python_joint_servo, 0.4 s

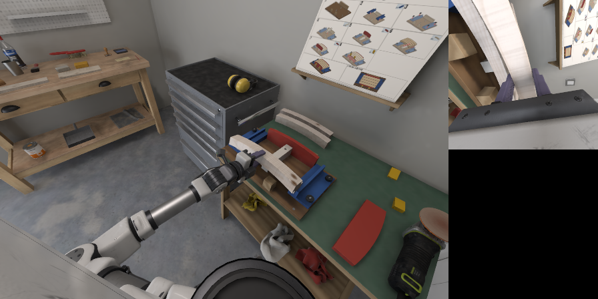R joints -102 71 107 130 129 11 77, 722 73 162, 86 -47 -19, 16 -10 98, 37. Torso joints 668. Base. Head 22 45. Camera 245 31 662, 66 27 -71, 37 -93 0
arm.servo_j([-1.776, 1.231, 1.868, 2.268, 2.255, 0.199, 1.337])
arm.gripper.move(0.037)
torso.move(0.668)
base.move(0.000, 0.000, 0.000)
head.move(0.384, 0.784)

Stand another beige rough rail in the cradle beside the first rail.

arm.servo_j([-1.786, 1.160, 2.081, 2.088, 2.315, -0.192, 1.450])
arm.gripper.move(0.000)
head.move(0.382, 0.784)
